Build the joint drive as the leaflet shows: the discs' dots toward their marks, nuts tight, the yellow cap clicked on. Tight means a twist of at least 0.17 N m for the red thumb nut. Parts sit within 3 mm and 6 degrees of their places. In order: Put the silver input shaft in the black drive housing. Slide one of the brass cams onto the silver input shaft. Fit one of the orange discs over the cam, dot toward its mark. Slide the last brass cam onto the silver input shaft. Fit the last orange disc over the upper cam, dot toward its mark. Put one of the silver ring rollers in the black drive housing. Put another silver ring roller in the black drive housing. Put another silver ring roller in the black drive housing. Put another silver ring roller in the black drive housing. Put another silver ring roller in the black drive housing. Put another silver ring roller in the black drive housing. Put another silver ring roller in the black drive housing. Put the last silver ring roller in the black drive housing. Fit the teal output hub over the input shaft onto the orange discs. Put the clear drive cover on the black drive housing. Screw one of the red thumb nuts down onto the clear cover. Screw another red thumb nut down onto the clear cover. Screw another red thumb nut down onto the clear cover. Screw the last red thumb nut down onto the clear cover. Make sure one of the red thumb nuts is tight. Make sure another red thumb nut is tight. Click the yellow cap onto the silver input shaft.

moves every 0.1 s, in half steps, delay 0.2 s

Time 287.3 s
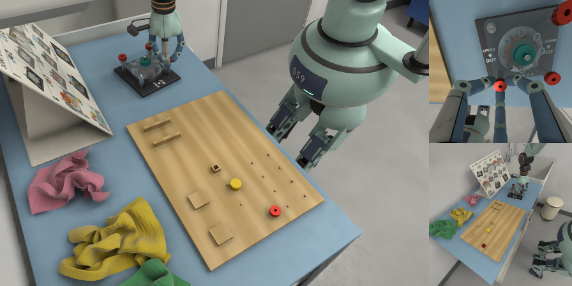C551 R470637440501600500504500600019t500482646i515509647m485508646e527509443

R499500498500616500500
R499500498500596500500
R499500498500572500500
R500500500500540500500
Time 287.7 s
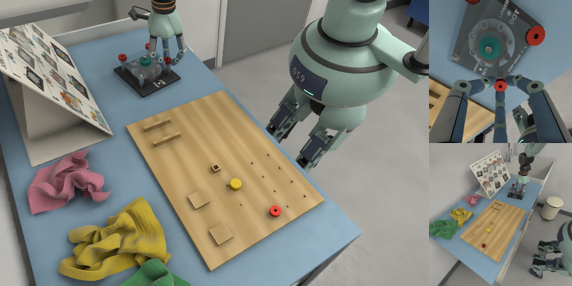C551 R470637440501600500580500560019t500482646i515509647m485508646e527509443

hold
hold
Rt500505498i493496496m506495497
R499500498502496499500t500502499i498498499m502498499
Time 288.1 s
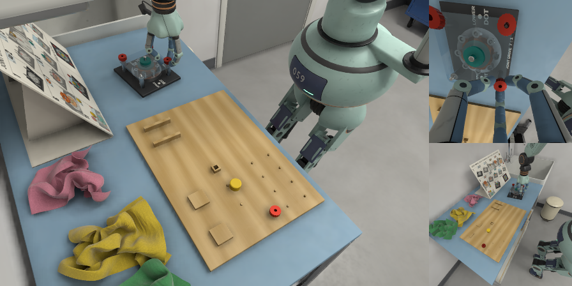C551 R470637440501600500595500530019t500482646i514509647m485508646e527509443

R499500498502484499500t500499500i501501500m499501500
R499500498500466500500t500497500i503502500m497502500
R500500500498432501500t500496500
R500500500500398500500t500498500
